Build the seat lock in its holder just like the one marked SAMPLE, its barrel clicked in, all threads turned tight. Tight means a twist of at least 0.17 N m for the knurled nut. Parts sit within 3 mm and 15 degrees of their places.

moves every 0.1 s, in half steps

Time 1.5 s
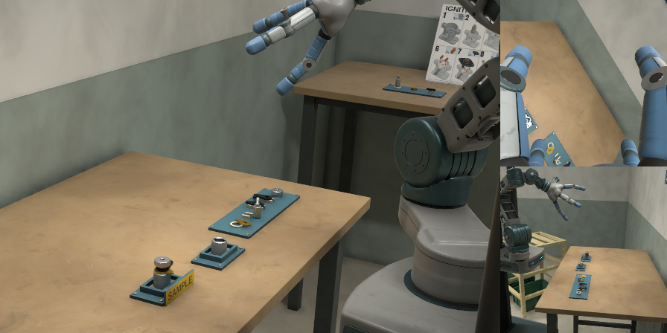C517 R506544581414551506507498600161t500407658i593500658m500593658r407500658e604536537

Rt500501500i499500500m500499500r501500500
R500506504t500512500i488500500m500488500r512500500
R500516511503498499500
R501534524507496494500t500511499i489500499m500489499r511500499
R502554538510494482500t500510499i490500499m500490499r510500499
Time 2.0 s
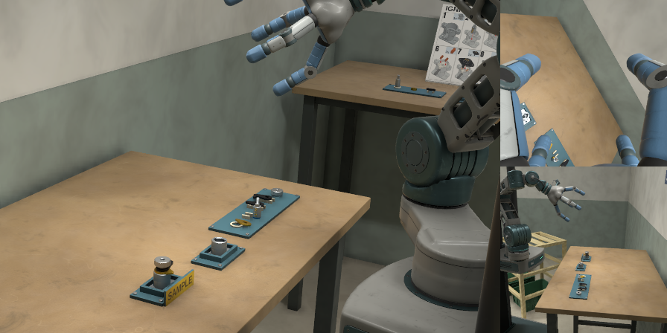C517 R506547583415552506505496600144t500419658i582500658m500582658r418500658e603535537

R501566544512494470500t500511500i489500500m500489500r511500500
R498568547515492459500t500513500i488500500m500488500r512500500
R498566547518492451500t500513500i488500500m500488500r512500500
R497564549521490450500t500512500i488500500m500488500r512500500
R498566547522490453500t500512500i488500500m500488500r512500500
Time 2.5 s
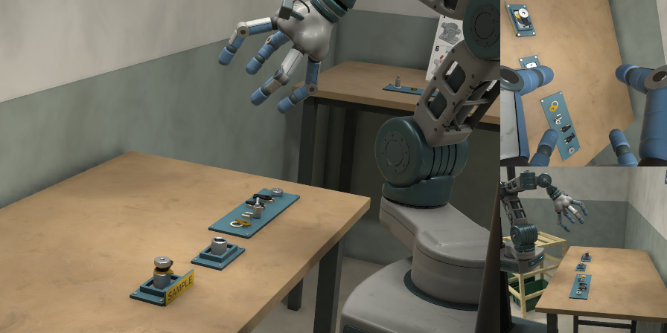C517 R506567597441580510491481598106t500439657i564500658m500564658r436500658e592529543

R500568548522488457500t500512500i488500500m500488500r512500500
R501572548523486466500t500512500i488500500m500488500r512500500
R504576552524482480500t500512500i488500500m500488500r512500500
R504578554523480486500t500512500i488500500m500488500r512500500
R505578556522480488500t500512500i488500500m500488500r512500500
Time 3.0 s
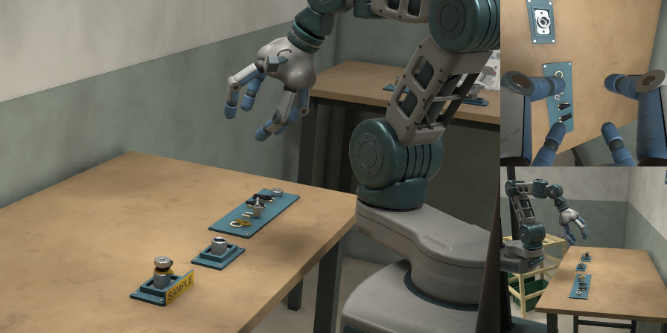C517 R507585609457588518472468591074t500456657i548500658m500548658r452500658e579527542

R502578553514478482500t500512500i488500500m500488500r512500500
R501576550505478472500t500512500i487500500m500487500r513500500
R500572548497478460500t500510500i487500500m500487500r513500500
R497568544488478452500t500505500i489500500m500489500r511500500
R495564537483480454500t500503500i494500500m500494500r506500500
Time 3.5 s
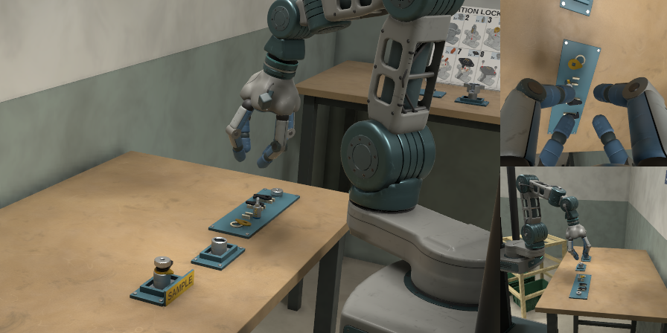C517 R508606622484598509444484581038t500472658i529500658m500529658r471500658e564520560

R496560531482482460500t500502499i497500499m500497499r503500499
R497550518487486473500t500504499i497500498m500497498r503500498
R499536508495492487500t500501500i498500500m500498500r502500500
R500520504
R502506501500500500500i500500501m500500501r500500501
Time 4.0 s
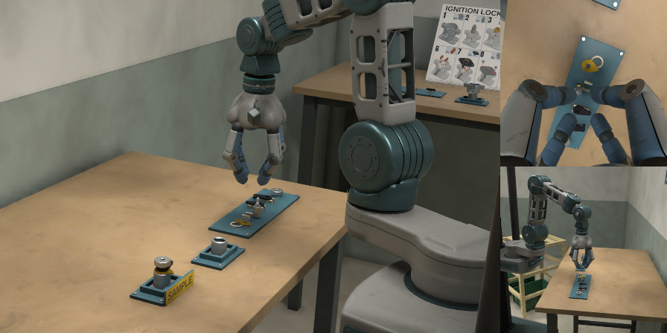C517 R508616625500600500435500576033t500474657i526500657m500526657r474500657e550520575

R500500500
hold
hold
R507520503t500505500i495500500m500495500r505500500
R515540506
R516548509i495500500m500495500r505500500
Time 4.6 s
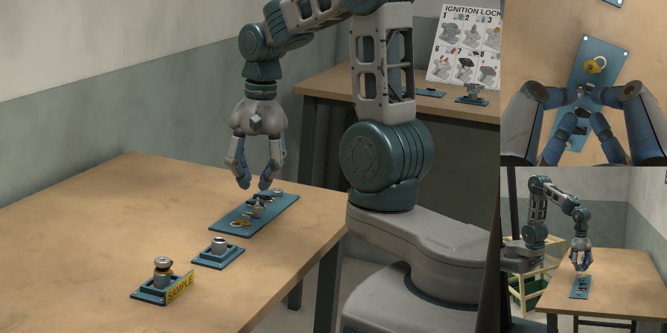C517 R509620626500600500436500576027t500478657i523500658m500523658r477500658e550520577

R511546505i496500499m500496499r504500499
R506536502i499500500m500499500r501500500
R502524501i499500500m500499500r501500500
R500510500
hold
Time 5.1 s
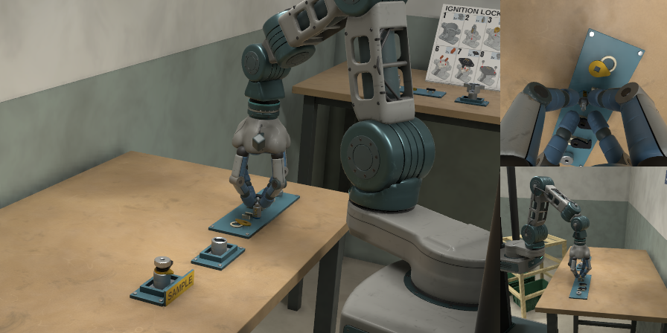C517 R511628627500600500436500577023t500479657i521500657m500521657r479500657e548521580

hold
hold
Rt500505500i495500500m500495500r505500500
hold
Rt500505500i495500500m500495500r505500500
Rt500505500i495500500m500495500r505500500
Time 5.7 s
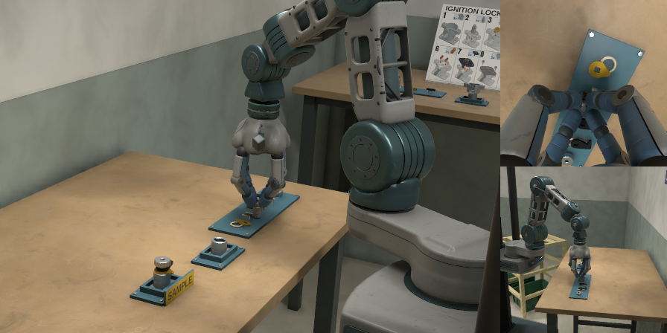C517 R511628626500600500436500576014t500484657i516500657m500516657r484500657e548521580

Rt500505500i495500500m500495500r505500500
Rt500505500i495500500m500495500r505500500
Rt500505500i495500500m500495500r505500500
Rt500505500i494500500m500494500r506500500
Rt500501499i494500499m500498499r501500499
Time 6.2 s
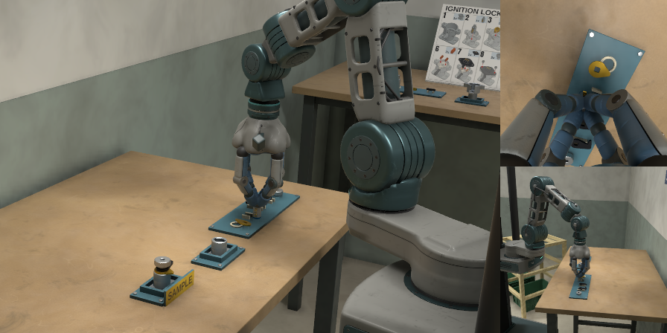C517 R511628626500600500436500576003t500490658i511500658m500511659r489500658e548521580

Rt500511493i483500489m500483489r517500489
Rt500521485i469500476m500468476r532500476
Rt500528479i460500464m500459464r542500464
hold
Rt500526481r540500465
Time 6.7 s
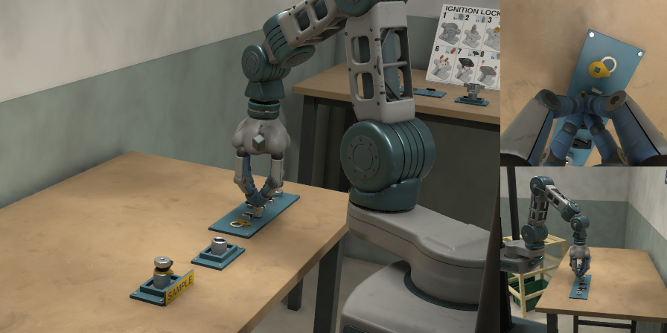C517 R511628626500600500436500576000t500492656i508500657m500509657r491500657e548521580

R500494500
R500484500
R498474495500512500500
R495466485500532500500
R489462469500550500500
